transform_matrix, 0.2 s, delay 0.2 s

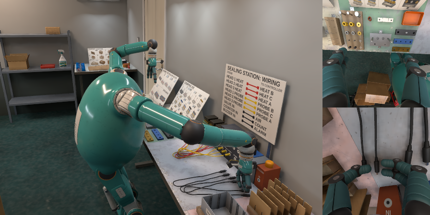R 479 -518 13, -5 -16 -99, 32 93 -17, 19, tips 0 -19 130, 12 18 131, -12 18 131. L 300 360 336, 0 0 -100, 0 -100 0, 126, tips 0 75 145, 12 -74 147, -12 -74 147. Base. Camera -164 -1268 733, 29 89 -34, 95 -31 1
right matrix: -0.946 0.321 -0.052 0.479 0.325 0.932 -0.162 -0.518 -0.004 -0.170 -0.985 0.013; gripper: 0.019; thumb: 0.000 -0.019 0.130; index: 0.012 0.018 0.131; middle: -0.012 0.018 0.131
left matrix: 1.000 0.002 -0.001 0.300 0.002 -1.000 -0.002 0.360 -0.001 0.002 -1.000 0.336; gripper: 0.126; thumb: 0.000 0.075 0.145; index: 0.012 -0.074 0.147; middle: -0.012 -0.074 0.147
base: 0.000 0.000 0.000

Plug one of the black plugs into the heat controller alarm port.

right matrix: -0.946 0.320 -0.047 0.479 0.323 0.932 -0.164 -0.518 -0.008 -0.170 -0.985 -0.002; gripper: 0.020
left matrix: 1.000 0.002 0.000 0.300 0.002 -1.000 -0.002 0.360 0.000 0.002 -1.000 0.336
